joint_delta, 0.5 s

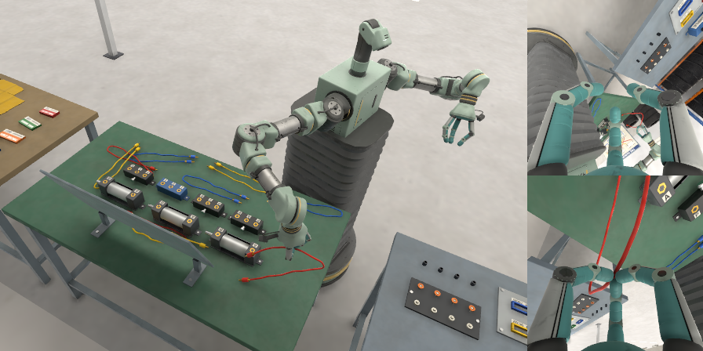R joints 59 107 -66 89 -103 104 15, 244 -637 232, 2 19 -98, -43 89 17, 3, tips 0 -11 133, 8 5 132, -6 5 131. L joints 67 48 -38 125 133 -114 -81, 431 152 327, 19 -51 -84, 96 -10 27, 40, tips 0 28 147, 24 -14 147, -24 -14 147. Torso joints 434. Base. Camera 567 -1232 1234, -43 55 -71, 75 66 6

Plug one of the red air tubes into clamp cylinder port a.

R560566596734592588507497t500505497i495497496m503497498 L502499499499501499501501t500500500i500500500m500500500 T499 B500500500
